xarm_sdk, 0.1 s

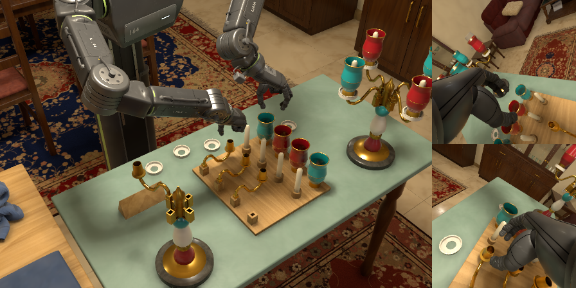R 422 33 153, -24 3 -97, 19 98 -1, 38, tips 13 14 104, 20 65 105, 5 64 105, -8 33 55, -18 33 50. L 579 34 330, 3 2 -100, -70 -71 -4, 37, tips 12 -14 104, 20 -64 105, 5 -64 105, -8 -34 55, -18 -33 50. Base. Camera 1187 -771 1090, -53 52 -67, 70 71 -1
right.set_servo_cartesian([422.3, 32.6, 152.6, -179.4, -13.7, 168.9])
right.set_gripper_position(404)
right.move_thumb(12.8, 13.7, 104.3)
right.move_index(19.6, 64.7, 105.4)
right.move_middle(5.4, 64.4, 105.3)
right.move_ring(-8.4, 33.3, 55.4)
right.move_little(-18.0, 33.2, 49.9)
left.set_servo_cartesian([578.7, 33.8, 329.8, -177.8, -0.6, -44.7])
left.set_gripper_position(394)
left.move_thumb(12.1, -14.4, 104.0)
left.move_index(20.4, -64.4, 105.4)
left.move_middle(4.7, -64.4, 105.1)
left.move_ring(-8.3, -33.8, 55.2)
left.move_little(-18.2, -32.6, 50.1)
base.move(0.0, 0.0, 0.0)

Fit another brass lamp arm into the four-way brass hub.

right.set_servo_cartesian([419.2, 43.8, 119.9, -179.9, -14.0, 171.0])
right.set_gripper_position(405)
right.move_thumb(12.9, 13.3, 104.7)
right.move_index(19.5, 64.0, 105.6)
right.move_middle(5.4, 64.6, 105.3)
right.move_ring(-8.5, 33.4, 55.2)
right.move_little(-17.7, 33.3, 49.8)
left.set_servo_cartesian([578.5, 33.8, 329.7, -177.8, -0.5, -44.7])
left.set_gripper_position(396)
left.move_thumb(12.1, -14.5, 104.0)
left.move_index(20.4, -63.8, 105.3)
left.move_middle(4.7, -64.0, 105.0)
left.move_ring(-8.3, -33.9, 55.3)
left.move_little(-18.0, -32.5, 50.1)
